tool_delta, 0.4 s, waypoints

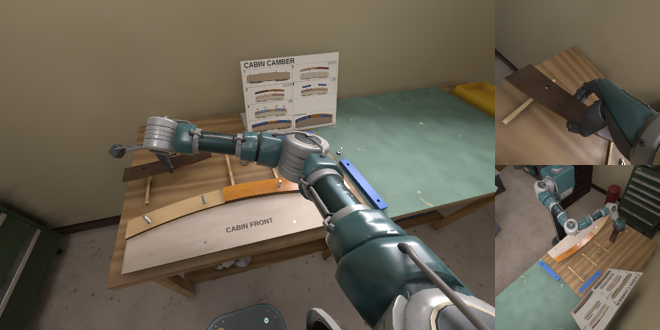R -261 480 413, -5 100 -1, -42 -1 91, 46, tips 15 16 124, 24 77 125, 6 77 125, -10 41 57, -22 41 52. Base. Head -13 50. Camera 568, 0 76 64, 100 0 0

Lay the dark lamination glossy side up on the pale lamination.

R503475480503500434485t501524495i499487498m499488497r499501499l500501499 B500500500
